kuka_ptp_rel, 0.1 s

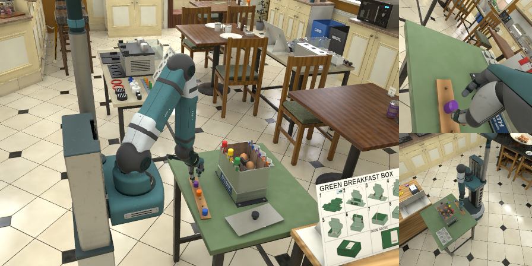R joints -34 38 142 -38 -5, 373 228 61, 3 -4 -100, 79 62 0, 19, tips 15 23 124, 15 71 126, 6 43 74. Torso joints 677. Base. Camera -90 -942 1033, 32 80 -51, 94 -34 5

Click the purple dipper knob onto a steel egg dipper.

PTP_REL {A1 0.04, A2 0.03, A3 -0.05, A4 0.04, A5 -0.03}
